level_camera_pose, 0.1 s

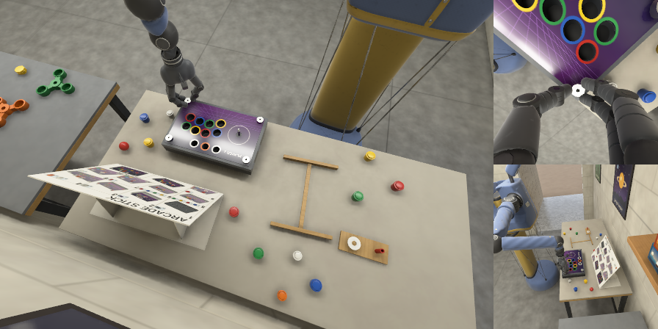R -231 681 568, 0 100 1, -93 0 -37, 13, tips 0 -18 176, 15 18 177, -15 17 177. Base. Camera 765, -1 92 40, 100 1 0
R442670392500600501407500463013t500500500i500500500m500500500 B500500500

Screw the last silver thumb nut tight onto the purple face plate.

R442670392500600501402500478000t500506498i500497498m500495498
